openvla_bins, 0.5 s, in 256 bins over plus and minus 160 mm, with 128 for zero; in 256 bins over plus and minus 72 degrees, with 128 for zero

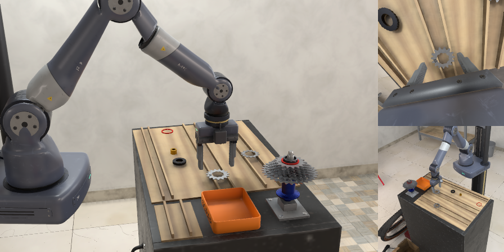R 77 105 1311, 1 93 36, 98 -8 19, 79. Base. Camera 624, -1 -93 -36

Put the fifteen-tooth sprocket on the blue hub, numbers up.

128 134 130 128 128 128 184 128 128 128
